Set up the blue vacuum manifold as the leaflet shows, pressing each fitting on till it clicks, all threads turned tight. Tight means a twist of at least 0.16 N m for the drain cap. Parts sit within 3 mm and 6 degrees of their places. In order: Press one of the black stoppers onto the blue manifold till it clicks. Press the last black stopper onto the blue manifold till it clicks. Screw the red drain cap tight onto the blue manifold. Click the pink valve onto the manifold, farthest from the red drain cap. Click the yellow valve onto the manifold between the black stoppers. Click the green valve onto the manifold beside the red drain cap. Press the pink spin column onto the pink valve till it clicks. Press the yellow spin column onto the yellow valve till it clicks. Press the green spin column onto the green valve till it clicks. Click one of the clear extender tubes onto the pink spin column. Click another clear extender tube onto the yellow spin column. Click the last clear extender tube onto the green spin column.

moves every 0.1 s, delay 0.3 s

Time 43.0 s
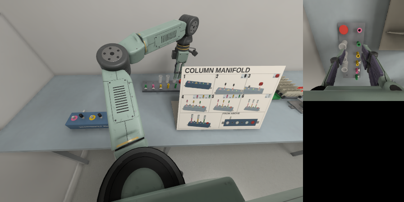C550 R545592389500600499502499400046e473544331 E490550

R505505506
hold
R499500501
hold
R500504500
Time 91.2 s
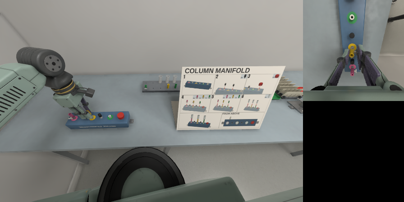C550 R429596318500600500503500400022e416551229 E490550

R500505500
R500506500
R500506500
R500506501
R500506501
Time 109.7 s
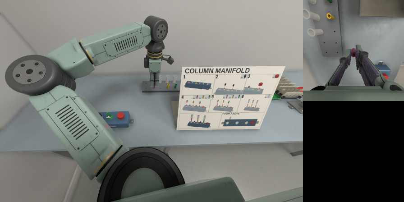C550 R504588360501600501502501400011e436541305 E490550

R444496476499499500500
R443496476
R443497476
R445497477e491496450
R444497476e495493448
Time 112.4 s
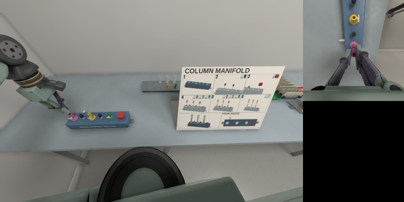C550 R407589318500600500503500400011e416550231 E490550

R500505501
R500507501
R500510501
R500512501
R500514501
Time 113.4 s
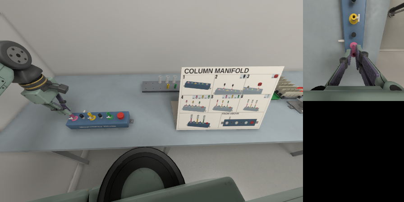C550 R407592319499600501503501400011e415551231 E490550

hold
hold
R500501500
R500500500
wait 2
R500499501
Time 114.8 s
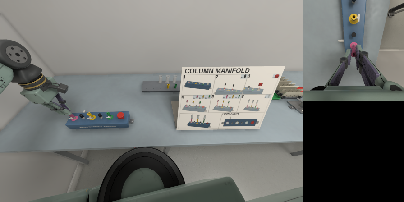C550 R407592318500600500503500400013e416551231 E490550

hold
R500495500
R500485500
R504480502
R511483505
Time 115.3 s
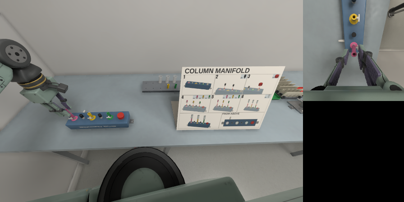C550 R407591318500600500503500400027e416551231 E490550

R522489512
R535494519
R547498524
R552500527
R552502527
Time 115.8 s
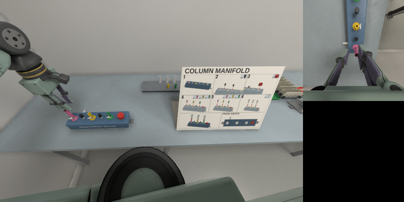C550 R414583322500600500503500400027e416546234 E490550

R554504528e503487534
R555504528e505487536
R554504527e503497541
R554505528e502507548
R553506529
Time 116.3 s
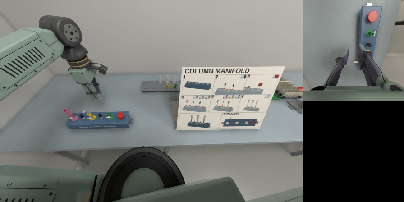C550 R443584337499600500503500400027e417540250 E490550

R552506528e512500547
R554505527e513507551
R553505527e517507551
R554505528
R554505528
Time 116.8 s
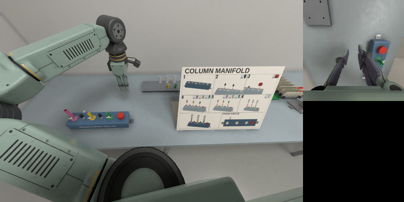C550 R473586352499600500503500400027e421539276 E490550

R553505528501501499500e530505546
R552506527e531513546
R553506528e537510544
R552506527501500500500e540505538
R549507526
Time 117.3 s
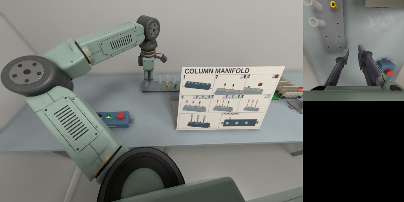C550 R502589367500600499502499400027e435541303 E490550

R541509522
R528511515
R516509509
hold
hold
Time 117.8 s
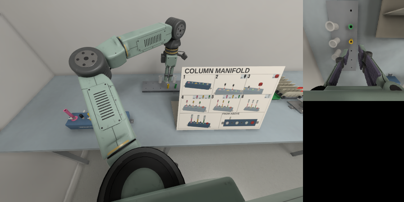C550 R528594380500600500502500400027e457544324 E490550

R499500501
hold
hold
hold
R499509499
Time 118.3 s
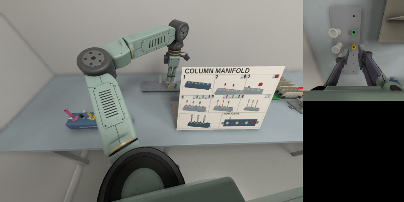C550 R531595382500600500502500400027e460545326 E490550

R499519499
R500526500
R501527500
R500521500
R499515500
R500507500
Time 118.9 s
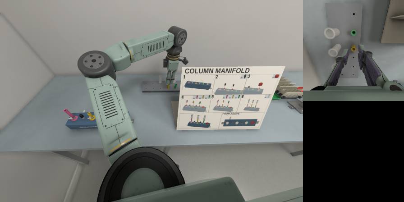C550 R531602382500600500502500400027e459549327 E490550

hold
hold
R500500500500500500473
hold
hold
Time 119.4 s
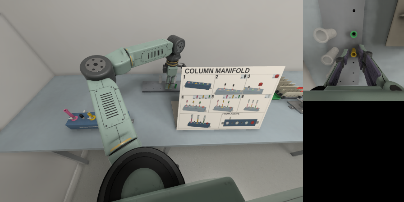C550 R531609382500600500502500400027e458552328 E490550

hold
hold
hold
hold
hold
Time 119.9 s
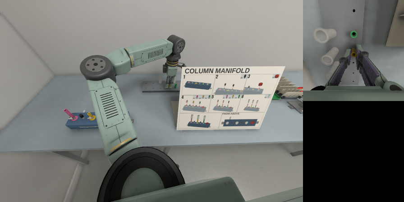C550 R531609382500600500502500400012e458552328 E490550

hold
hold
R500490500
R499479499
R493468496
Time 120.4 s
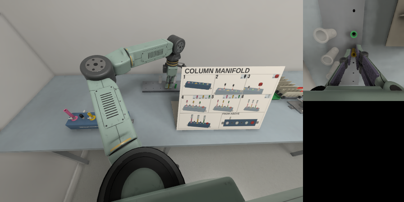C550 R531609382500600500502500400012e458552328 E490550

R485464491
R472469483
R460476475
R452485470
R451492469
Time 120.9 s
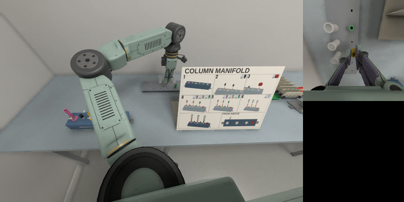C550 R526595379500600501502501400011e456546324 E490550

R450495469
R448495469
R448495468
R449495468
R450495469
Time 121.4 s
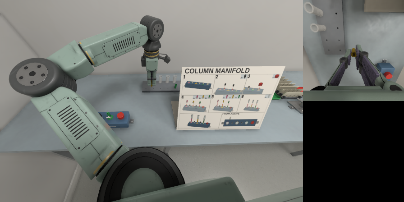C550 R500589363500600501502501400011e436543305 E490550

R450495469
R450496469499499500500
R449496469e486500446
R448496468e492494444
R448496468e495498446
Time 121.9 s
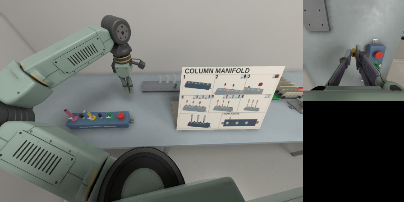C550 R473585346500600501502501400011e419547279 E490550

R449498469e500496447
R450499470e502499451
R455501471e502504459
R462504476e506497465
R474509485e506495476
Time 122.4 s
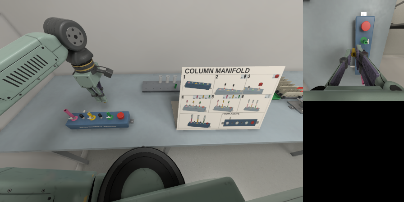C550 R445584328501600501503501400011e414547249 E490550

R485511491
R494508497
hold
R500500500
hold
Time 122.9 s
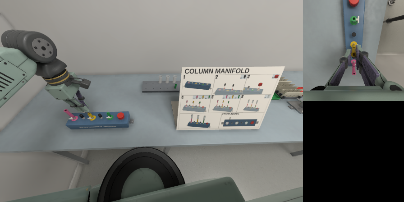C550 R430587319500600500503500400011e416548232 E490550

hold
R500501500
R501503500
R500505500
R500505500
R500505500
R500506500
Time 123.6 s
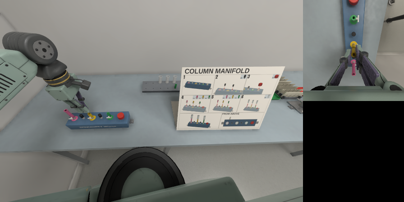C550 R429588319500600500503500400011e416548232 E490550

R500506500
R500506500
R500506500
R500507500
R500510500499499500500
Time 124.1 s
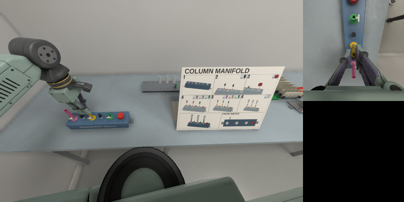C550 R429591319500600500503500400011e416550231 E490550

R500512500
R500514500499500500500
R500516500
R499501501
hold
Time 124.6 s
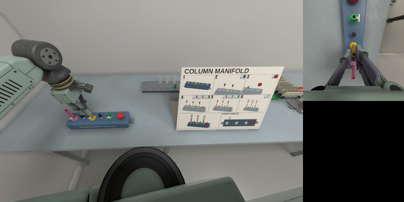C550 R429592319500600500504500400011e415550232 E490550

hold
R500501500
hold
hold
R500500500
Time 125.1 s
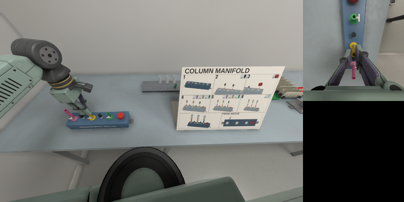C550 R429592319500600500503500400011e415550232 E490550

hold
hold
R500499500
R500498500
hold
hold
R500500500
hold
hold
hold
R500500500500500500515
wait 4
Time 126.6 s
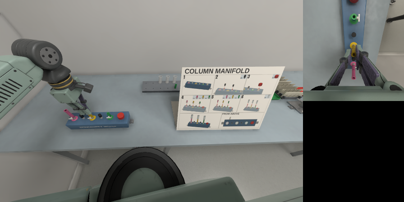C550 R429592319500600500503500400012e416550232 E490550

hold
R500496500
R500485500
R503479501
R510482505
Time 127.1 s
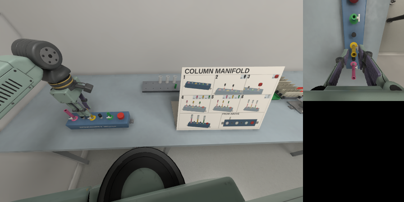C550 R429592319500600500503500400027e416550232 E490550

R521487512
R536493520
R546498526
R552501529
R553502530e500498550
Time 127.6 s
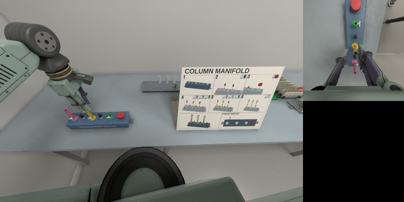C550 R434584321500600500504500400027e417545236 E490550

R555504530e503500554
R555505531e510493553
R554505530e512498555
R555505531501501499500e514504558
R554506531e520501555
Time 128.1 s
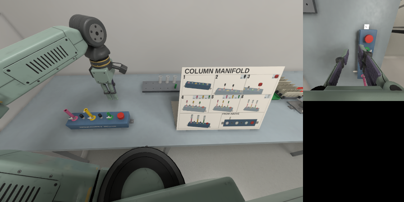C550 R462584337499600499503499400027e418540261 E490550

R553506530e523509557
R554506530e528510557
R555507531e534503551
R554506530501500500500
R554506530
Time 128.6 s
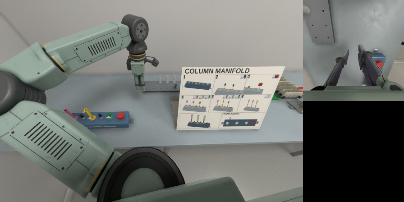C550 R492586354500600499503499400027e428540292 E490550

R554506531
R553507531
R551508529
R545509526
R533511520
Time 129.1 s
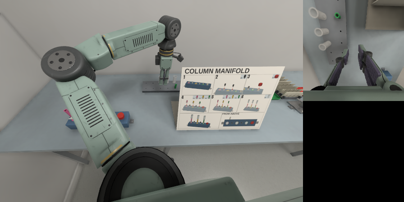C550 R519590368499600499503499400027e450541318 E490550

R520510512
R507506506
hold
hold
R500499500500501500500
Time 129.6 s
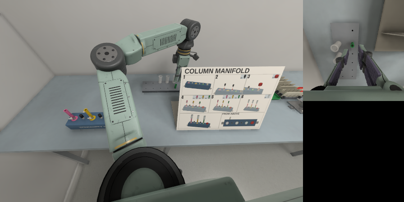C550 R543595381499600499503499400027e470544330 E490550

hold
R500500500
R499504500
R499513500
R500521500
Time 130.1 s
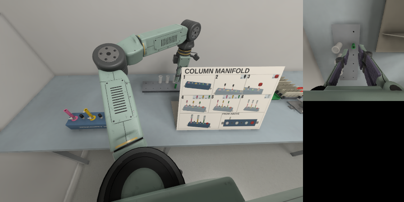C550 R544595382500600500502500400027e470544330 E490550

R501526500
R500525500
R500519500
R500513500
hold
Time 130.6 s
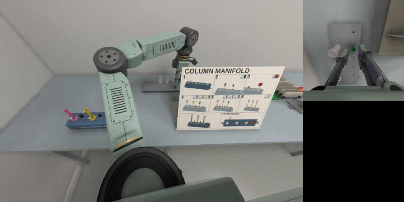C550 R543602382500600500502500400027e469548331 E490550

hold
R500499500501500500473
hold
hold
hold
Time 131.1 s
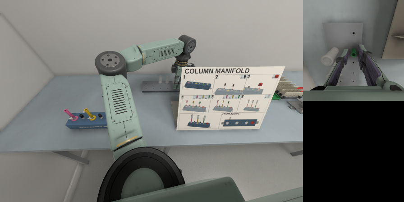C550 R543610382500600500502500400027e469550332 E490550

hold
hold
hold
hold
hold
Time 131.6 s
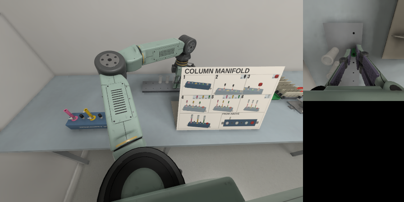C550 R543609382500600500502500400013e468550332 E490550

hold
R500490500
R499479499
R493467495
R484462489
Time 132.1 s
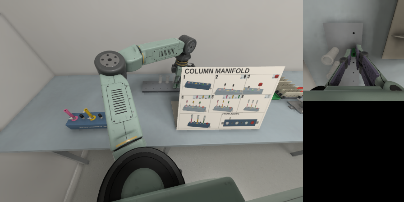C550 R543609382500600500502500400012e468550332 E490550

R470467480
R458477472499500500500
R451486468
R448491465
R450494466499499500500
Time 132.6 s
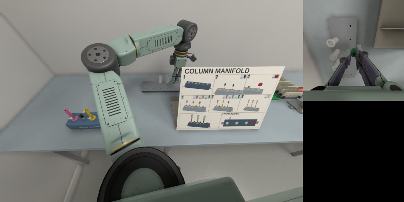C550 R536593377500600501502501400011e462542326 E490550

R450494466
R448494465
R449495466
R449495466
R449495465
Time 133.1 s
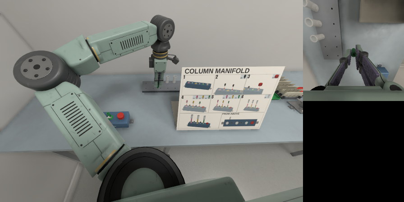C550 R509588359500600501503501400011e437540305 E490550

R448495465
R449496466
R447497465e485504438
R449498466e491500437
R454501468499499500500e497499441
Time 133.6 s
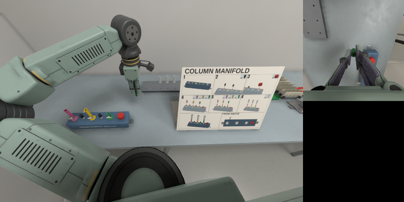C550 R482584340500600501503501400011e419545277 E490550

R459505472e501499448
R471509481e501504466
R485511490
R494508497
hold
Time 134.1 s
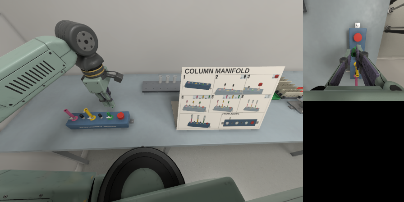C550 R455585322501600501504501400011e415547245 E490550

hold
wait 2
R500502500
R500503500
R500505500
R500505500
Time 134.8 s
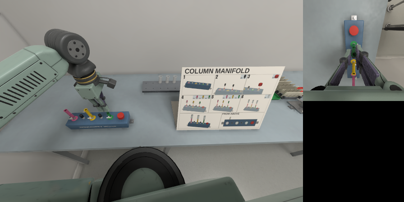C550 R451587320500600500504500400011e414549240 E490550

R500505500
R500506500
R500506500
R500508500
R500506500
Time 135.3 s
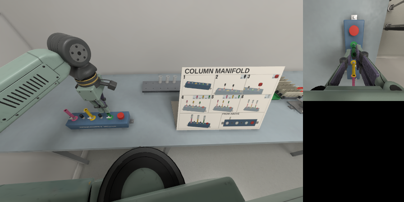C550 R451590320500600500504500400011e414551240 E490550

R500507500
R500509501
R500511501
R500513501
R500516500
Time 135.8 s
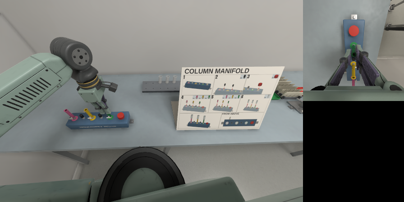C550 R451592320500600501504501400011e413552240 E490550

R499501501
hold
hold
hold
hold
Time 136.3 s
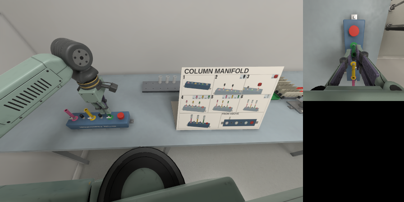C550 R451592320500600500504500400011e413552240 E490550

hold
R500500500
hold
hold
R500499500
hold
hold
R500499500500500500515
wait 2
